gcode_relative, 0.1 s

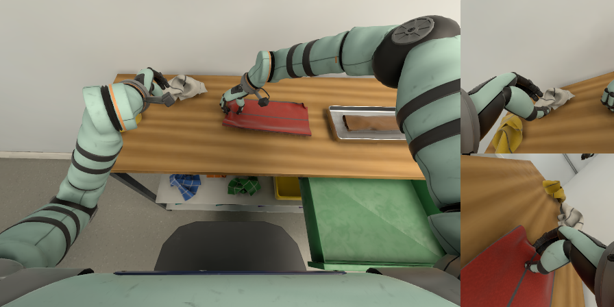R 557 -9 863, 1 -2 -100, 15 99 -2, 25, tips 13 21 105, 18 60 105, 4 58 105. L 494 169 1014, 43 -27 -86, -88 -33 -34, 22, tips 13 -22 104, 18 -56 105, 4 -57 105. Base. Head 0 55. Camera 123 1 1356, 47 0 -88, 0 -100 0

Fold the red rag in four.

T1 G91 G1 X0.0 Y0.0 Z0.0 A0.0 B0.0 C0.0 S2.6
T1 M100 (thumb) 0.5 4.2 -1.0
T1 M100 (index) 0.0 -3.4 -0.7
T1 M100 (middle) 0.0 -1.9 -0.5
T2 G91 G1 X0.4 Y0.0 Z-0.2 A0.0 B0.0 C0.0 S22.2
